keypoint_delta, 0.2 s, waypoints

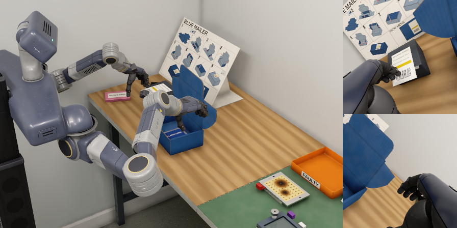R 65 1004 1554, 24 94 25, 65 -34 67, 68, tips 15 5 124, 21 88 125, 4 88 125, -13 89 122, -27 90 109. L -147 1104 1950, 2 100 2, -70 3 -72, 88, tips 15 5 124, 21 -98 126, 4 -99 125, -13 -99 122, -28 -99 105. Base. Camera 1221, 0 53 85, 100 0 0

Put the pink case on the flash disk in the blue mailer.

R501500500497502497503499503t500500500i500500500m500500500r500500500l500500500 L483501523515500482481499520t500500500i500499500m500500500r500500500l500500500 B500500500
